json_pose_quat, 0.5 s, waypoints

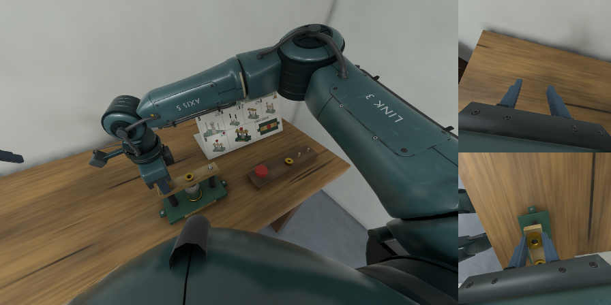R 360 117 140, 0 2 -100, 93 37 1, 28. L 449 497 206, 55 19 -81, 34 -94 1, 50. Base. Head -11 46. Camera 108 -15 496, 68 -13 -72, -18 -98 0
{"right": {"position": [0.360, 0.117, 0.140], "rotation": [0.004, -0.563, -0.827, -0.007], "gripper": 0.028}, "left": {"position": [0.449, 0.497, 0.206], "rotation": [0.049, -0.938, -0.164, -0.303], "gripper": 0.050}, "base": [0.000, 0.000, 0.000], "head": [-0.184, 0.805]}

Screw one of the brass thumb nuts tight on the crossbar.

{"right": {"gripper": 0.039}, "left": {"position": [0.450, 0.497, 0.207]}, "head": [-0.183, 0.804]}
